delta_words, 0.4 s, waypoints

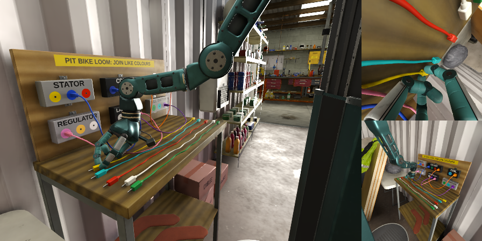R -229 258 471, -45 67 -59, -40 -74 -53, 21, tips 0 29 105, 13 7 153, -10 6 151. Base. Camera 267, 0 27 96, 100 2 0

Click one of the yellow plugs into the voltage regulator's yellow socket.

R right 1 up 18 near 1 cw 1 close 15t500500500i485492491m511493493
